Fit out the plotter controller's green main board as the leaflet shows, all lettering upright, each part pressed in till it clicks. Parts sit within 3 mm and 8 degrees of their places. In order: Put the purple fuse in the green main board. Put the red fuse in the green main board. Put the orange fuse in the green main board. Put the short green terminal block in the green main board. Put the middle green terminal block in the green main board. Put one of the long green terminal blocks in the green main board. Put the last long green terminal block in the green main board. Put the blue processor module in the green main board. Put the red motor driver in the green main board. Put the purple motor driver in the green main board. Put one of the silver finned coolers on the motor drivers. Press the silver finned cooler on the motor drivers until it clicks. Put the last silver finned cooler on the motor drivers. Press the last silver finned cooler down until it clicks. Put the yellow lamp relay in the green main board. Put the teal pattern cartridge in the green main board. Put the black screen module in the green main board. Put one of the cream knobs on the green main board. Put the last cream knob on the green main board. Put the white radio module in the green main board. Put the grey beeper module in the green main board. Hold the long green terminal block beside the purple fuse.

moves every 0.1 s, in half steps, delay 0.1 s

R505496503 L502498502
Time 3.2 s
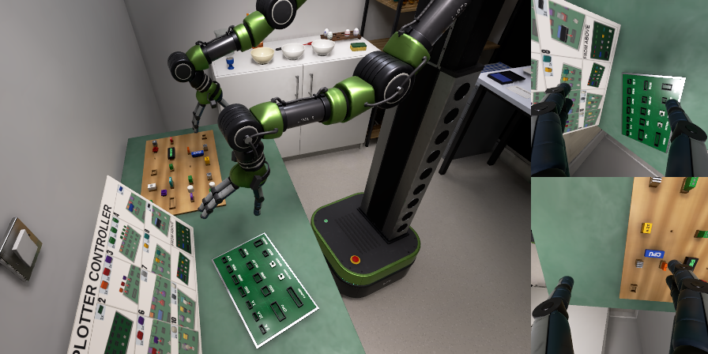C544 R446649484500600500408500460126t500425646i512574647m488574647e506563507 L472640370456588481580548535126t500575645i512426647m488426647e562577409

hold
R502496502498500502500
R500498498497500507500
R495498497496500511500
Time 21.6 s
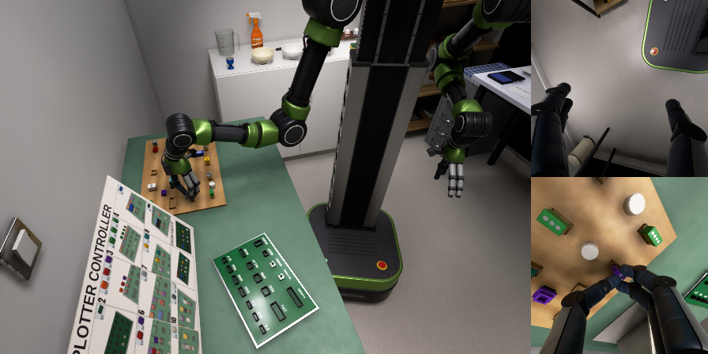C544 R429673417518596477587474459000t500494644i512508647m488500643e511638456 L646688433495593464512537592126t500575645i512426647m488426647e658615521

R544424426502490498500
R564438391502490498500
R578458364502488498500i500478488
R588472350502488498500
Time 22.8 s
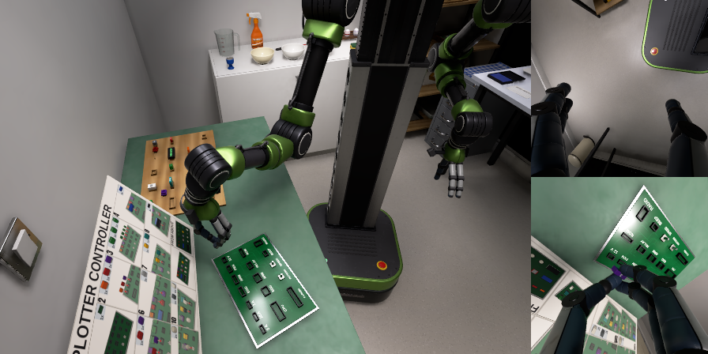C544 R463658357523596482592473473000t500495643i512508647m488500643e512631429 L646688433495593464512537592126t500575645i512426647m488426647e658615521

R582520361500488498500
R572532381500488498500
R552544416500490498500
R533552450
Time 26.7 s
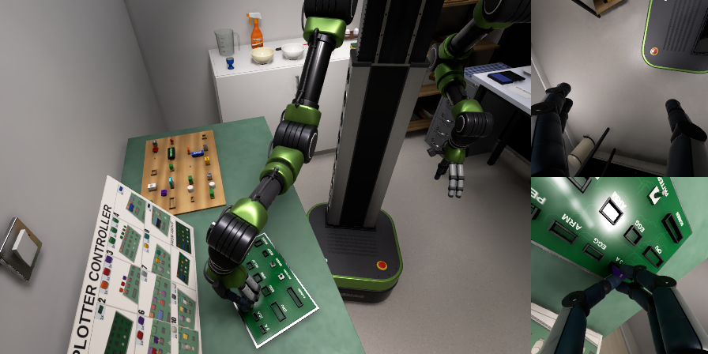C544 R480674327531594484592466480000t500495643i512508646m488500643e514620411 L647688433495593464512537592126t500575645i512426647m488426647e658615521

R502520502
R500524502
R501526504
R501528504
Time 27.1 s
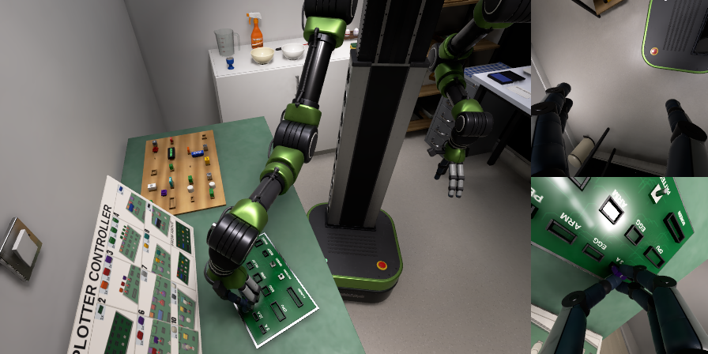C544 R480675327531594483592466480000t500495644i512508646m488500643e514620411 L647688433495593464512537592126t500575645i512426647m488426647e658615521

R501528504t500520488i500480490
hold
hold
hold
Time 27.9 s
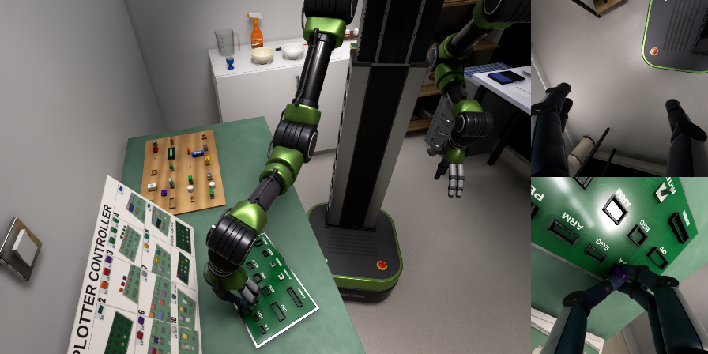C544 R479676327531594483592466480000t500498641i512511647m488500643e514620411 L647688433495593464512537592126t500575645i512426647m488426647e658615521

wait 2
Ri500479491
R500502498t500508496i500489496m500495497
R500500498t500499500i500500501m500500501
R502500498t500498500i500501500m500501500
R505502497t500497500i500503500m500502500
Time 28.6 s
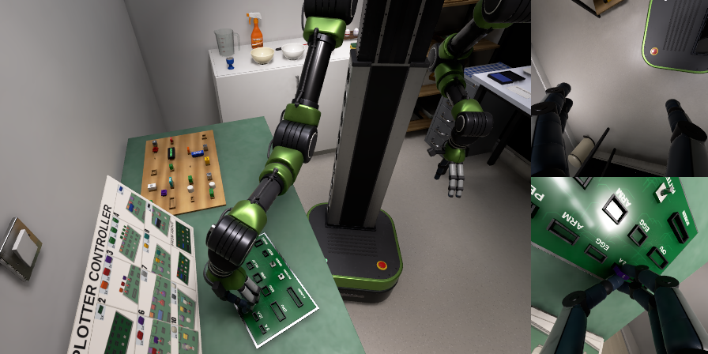C544 R479676327531594483592466480000t500497642i512511647m488501644e514620411 L647688433495593464512537592126t500575645i512426647m488426647e658615521

Rt500497500i500503499m500504500
Rt500494501i500505499m500510501
Rt500492502m500511502
Rt500492503m500509502
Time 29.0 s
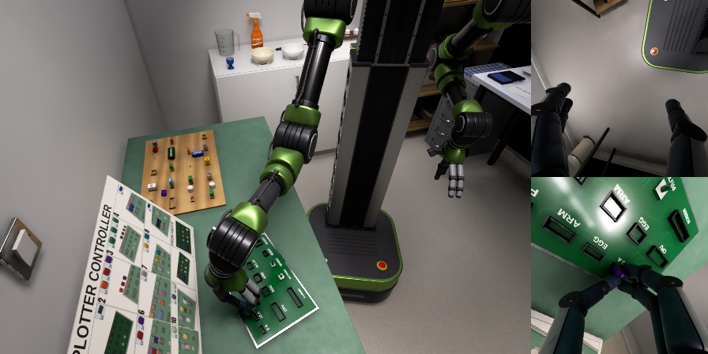C544 R480676326531594483592466480001t500492642i512515647m488505644e514620411 L646688433495593464512537592126t500575645i512426647m488426647e658615521

Rt500494502i500499500m500506502
hold
R500490502t500497501
R501474504t500497501
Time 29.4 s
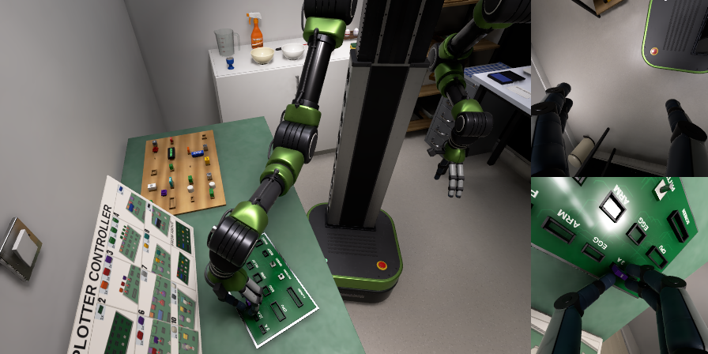C544 R480676326531594483592466480013t500486644i512517647m488514646e514620411 L646688433495593464512537592126t500575645i512426647m488426647e658615521

R495456515500502502500m500501500
R487442535502504502500
R471440567503506504500
R453450601503508504500
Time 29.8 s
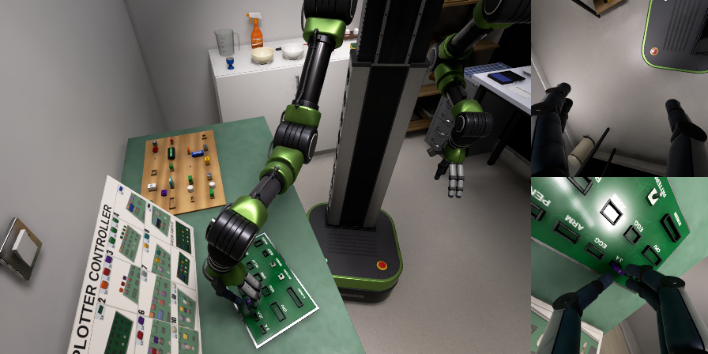C544 R479671328530594483592467479016t500483645i512516647m488515646e514621412 L646688433495593464512537592126t500575645i512426647m488426647e658615521

R439466631503508504500
R430478649503506504500
R426486658505506503500
R424490660505504503500
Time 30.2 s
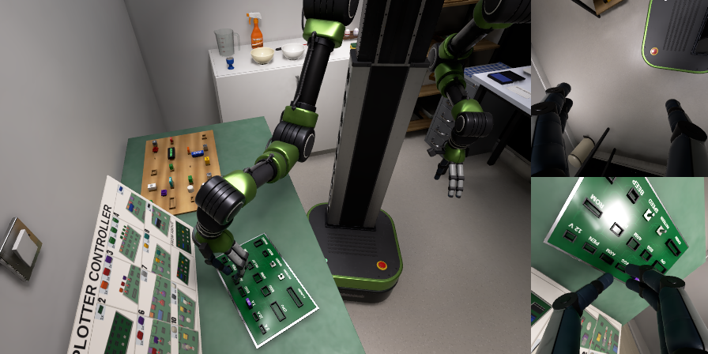C544 R470664346527595483592469475016t500483645i512516647m488516646e513628423 L646688433495593464512537592126t500575645i512426647m488426647e658615521

R424492660505504503500
R425494662503504504500
R425494662503504504500
R425496662503504504500
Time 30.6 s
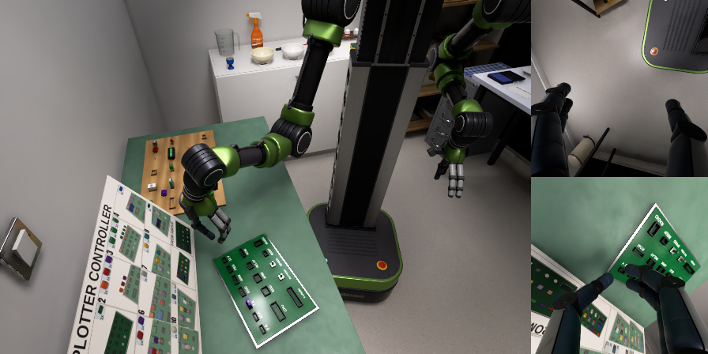C544 R457663371525595484591471472016t500483645i512516647m488516646e512634437 L646688433495593464512537592126t500575645i512426647m488426647e658615521

R424496660503504504500
R424496660504504501500
R424496660504504501500
R424498660503504504500
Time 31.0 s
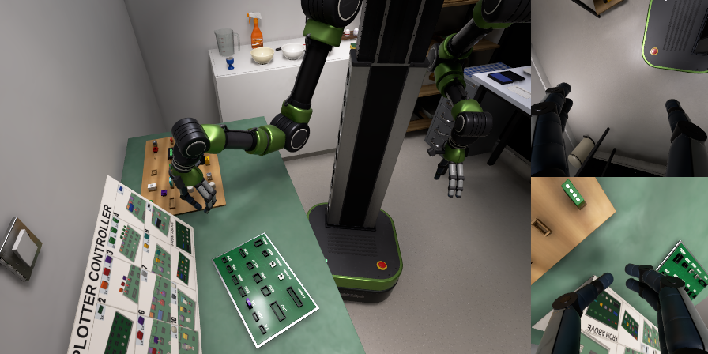C544 R444662397524596484591472469016t500483645i512516647m488516646e512637448 L646688433495593464512537592126t500575645i512426647m488426647e658615521

R424498660503504504500
R424496660503504504500
R424496660503504504500
R424498660503504504500
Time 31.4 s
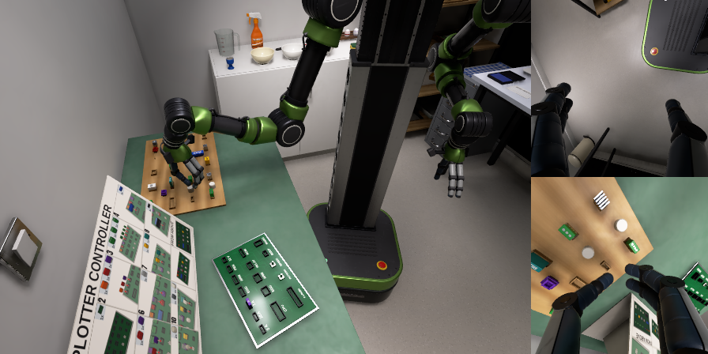C544 R432662423522596485591474467016t500483645i512516646m488516646e509638455 L646688433495593464512537592126t500575645i512426647m488426647e658615521

R425498662505504503500
R425498662505504503500
R424498660505504503500
R424498660503506504500
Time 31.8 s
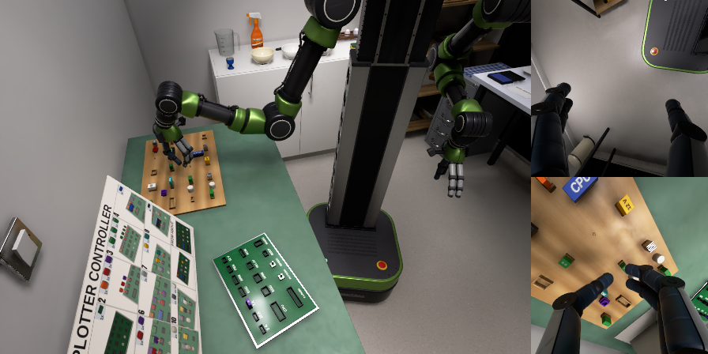C544 R419662448521597485590475465016t500483645i512516646m488516646e502636462 L646688433495593464512537592126t500575645i512426647m488426647e658615521

R424498660503506505500
R426500658503506505500
R431500651505506505500
R436502637505506505500
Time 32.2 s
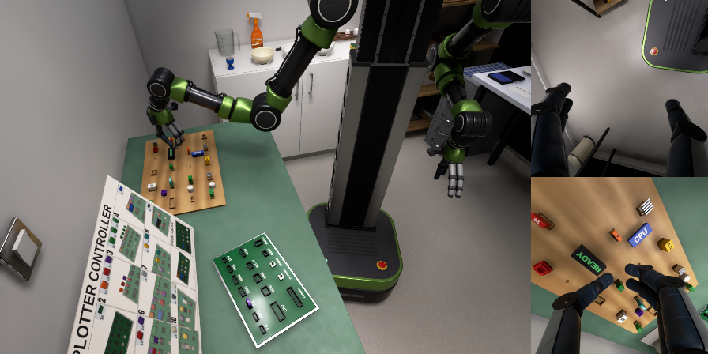C544 R406662474519597486589477462016t500483645i512516646m488516646e493631471 L646688433495593464512537592126t500575645i512426647m488426647e658615521

R448508615505508505500
R462516585505508505500
R476520554
R487518527
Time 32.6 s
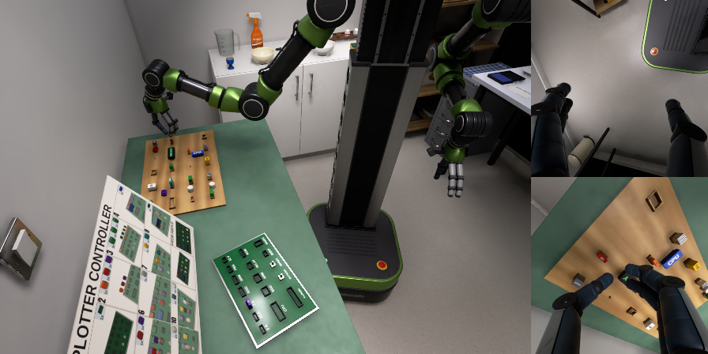C544 R397664494517598487588479458016t500483645i512516646m488516646e485626478 L646688433495593464512537592126t500575645i512426647m488426647e657615521

R496514511
hold
hold
R502500500500500502500
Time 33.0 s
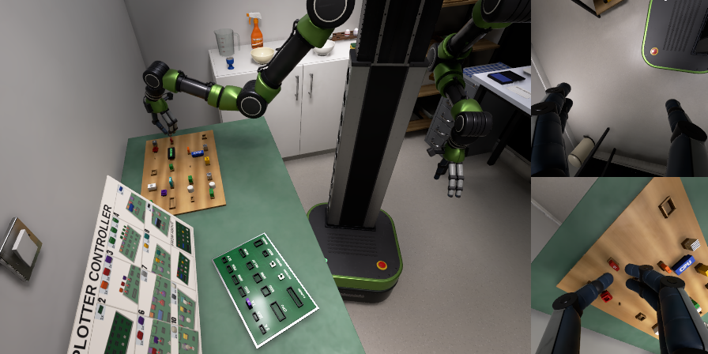C544 R395666498516598488588481456016t500483645i512516646m488516646e485625479 L646688433495593464512537592126t500575645i512426647m488426647e657615521

hold
hold
R500508498
R497518496
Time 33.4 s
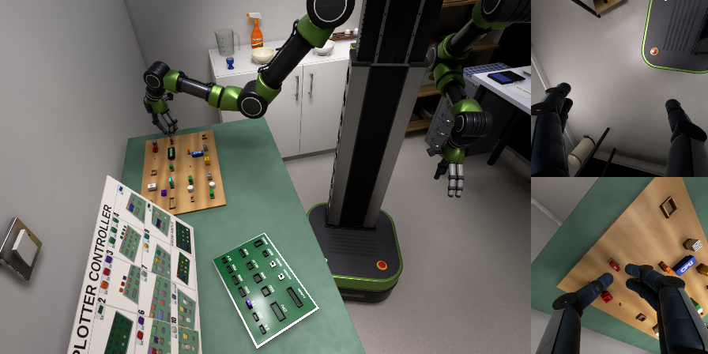C544 R395667498515598488588481456016t500483645i512516646m488516646e485625479 L646688433495593464512537592126t500575645i512426647m488426647e658615521

R497526495
R497528495
R497530496
R502530498500502500500t500504500i500496500m500496500
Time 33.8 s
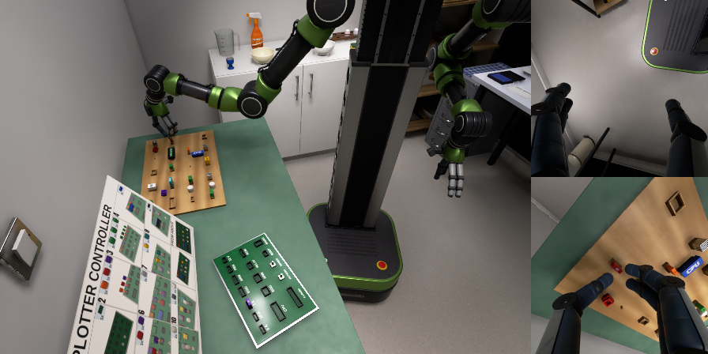C544 R394670497515598488588481456016t500483645i512516646m488516646e485625479 L646688433495593464512537592126t500575645i512426647m488426647e658615521

R502524498t500505500i500495500m500495500
R502518500t500505500i500495500
R502510500t500505500i500495500m500495500
Rt500505500i500495500m500495500
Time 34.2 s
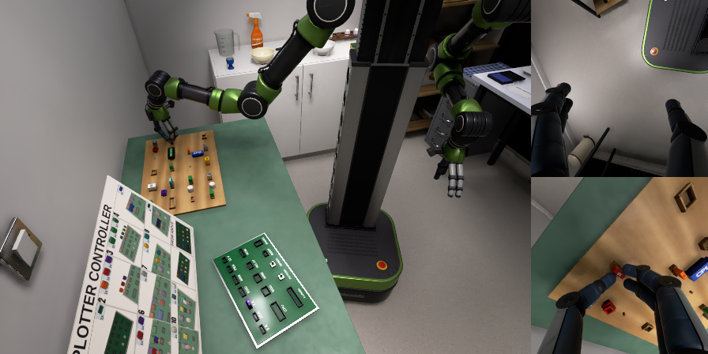C544 R394675497515598488588481456008t500487645i512512647m488512647e485626479 L646688433495593464512537592126t500575645i512426647m488426647e658615521

Rt500505500i500495500m500495500
Rt500503500i500499500m500495500
Rt500504498i500496498m500498499
Rt500508495i500492496m500495497
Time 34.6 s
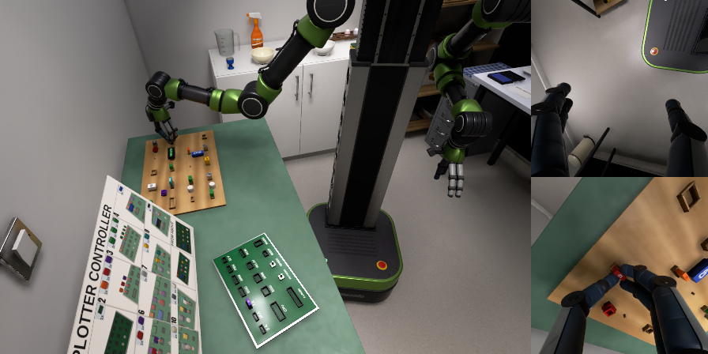C544 R394675497515598488588481456000t500491646i512509647m488506647e485626479 L646688433495593464512537592126t500575645i512426647m488426647e658615521

Rt500511494i500489495m500493496
Ri500489495
Ri500488495
hold
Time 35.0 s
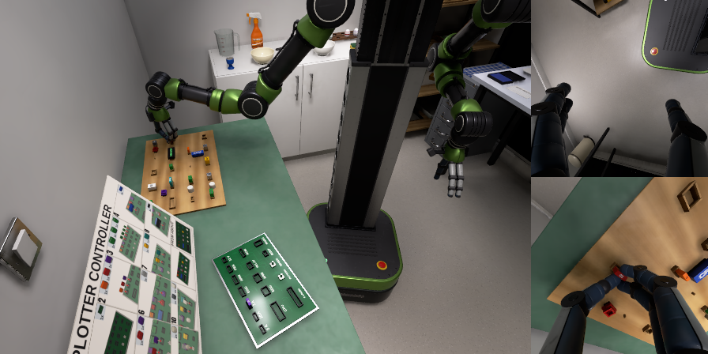C544 R394675497515598488588481456000t500493644i512509647m488502644e485626479 L646688433495593464512537592126t500575645i512426647m488426647e658615521

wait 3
R502498498
hold
hold
R502482498t500515493i500483492m500491496
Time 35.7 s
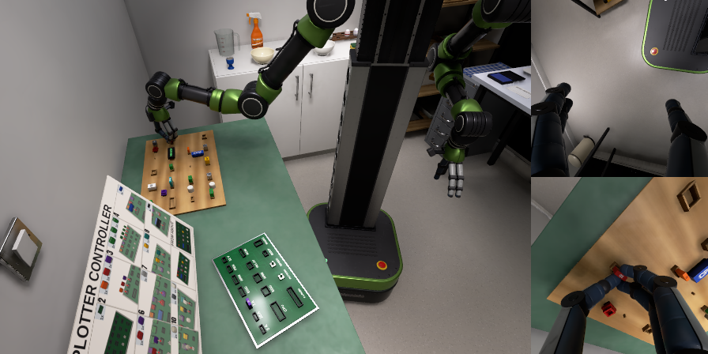C544 R394675497515598488588481456000t500493644i512509647m488502644e485626479 L646688433495593464512537592126t500575645i512426647m488426647e658615521

R503464495t500520489i500479489m500488493
R509440482502496500500m500488493
R521426461i500478489
R538428427502494500500
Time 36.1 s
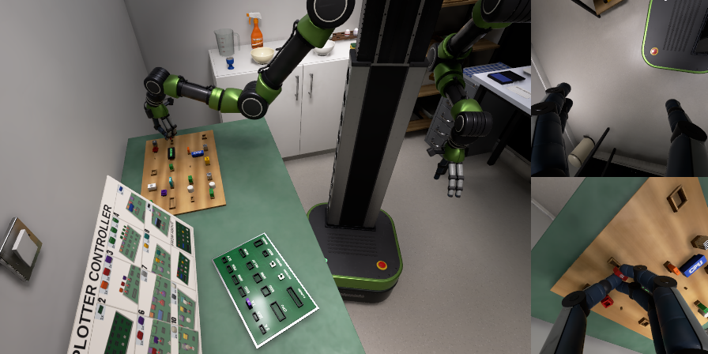C544 R394670495515598489588481456000t500495644i512509647m488500643e485626479 L646688433495593464512537592126t500575645i512426647m488426647e658615521

R556440393500492498500
R569458366500492498500
R576472350500492498500
R580482343500494498500
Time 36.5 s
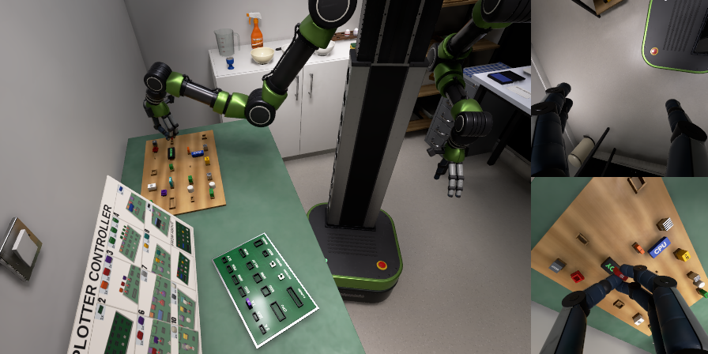C544 R403660479516598490590482460000t500495644i512509647m488500643e490630473 L646688433495593464512537592126t500575645i512426647m488426647e658615521

R582488341500494498500
R584492340
R584494340499496496500
R584496340499496496500
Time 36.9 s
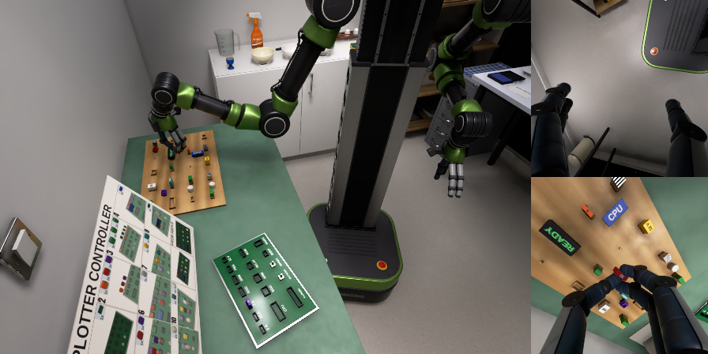C544 R416659453516598491591482462000t500495644i512509647m488500643e500635464 L646688433495593464512537592126t500575645i512426647m488426647e658615521

R582496342500494498500t500518490i500477488
R582496342
R582496342500496498500
R582498342500496498500
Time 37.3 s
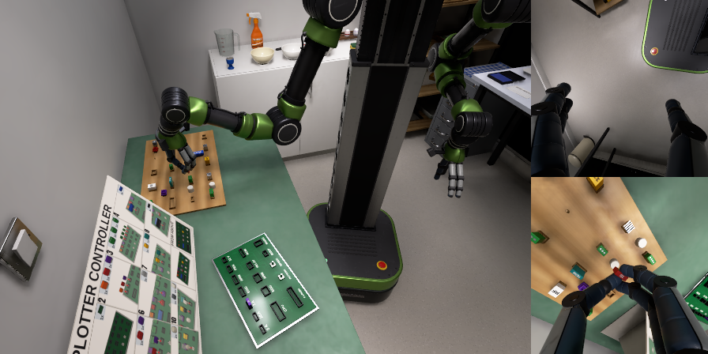C544 R429658428517598491592481465000t500495644i512509646m488500643e507637456 L646688433495593464512537592126t500575645i512426647m488426647e658615521

R582498341500496498500
R582498342500496498500
R582498342500496498500
R582500342500496498500
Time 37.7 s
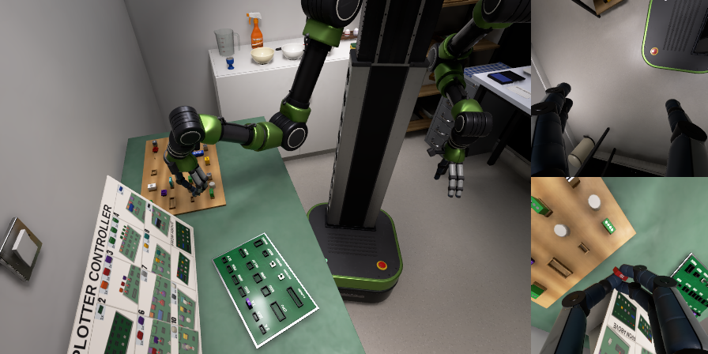C544 R442658402518598492592480467000t500495644i512509646m488500643e511637448 L646688433495593464512537592126t500575645i512426647m488426647e658615521

R582498342500496500500
R584500342500496500500
R582500342498496500500
R582502342498496498500
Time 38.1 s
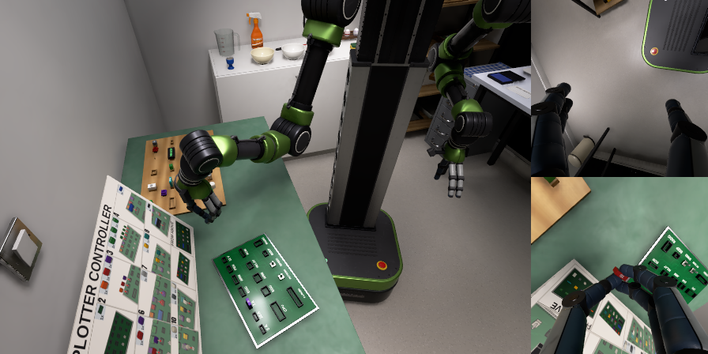C544 R455658377518598493593480469000t500495644i512509646m488500643e512634437 L646688433495593464512537592126t500575645i512426647m488426647e658615521

R582500342498494498500
R582502342500494498500
R582504342500494498500
R583508344500494498500
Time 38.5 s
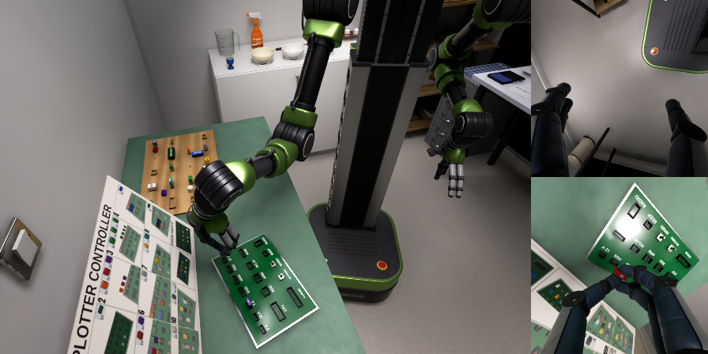C544 R468659351519598494594480471000t500495644i512509646m488500643e513628423 L646688433495593464512537592126t500575645i512426647m488426647e658615521

R580514351500494498500t500517491i500476487
R571526367498492500500
R559538390498492500500
R542548424
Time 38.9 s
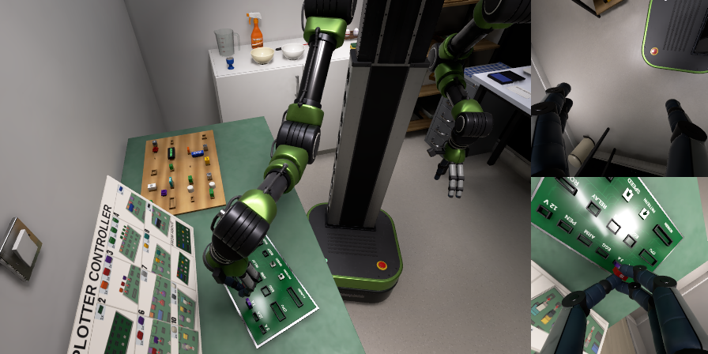C544 R480662328520598496595479475000t500495644i512508646m488500643e516617407 L646688433495593464512537592126t500575645i512426647m488426647e658615521

R526554456498496498500
R511544482 L500500502
R503530493
R500516500
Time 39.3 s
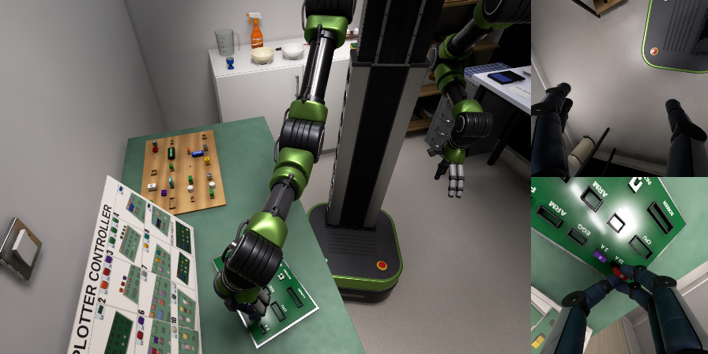C544 R484670320521598496595479477000t500495644i512508646m488500643e517611400 L646688433495593464512537592126t500575645i512426647m488426647e658615521

hold
R500502502
hold
hold
hold
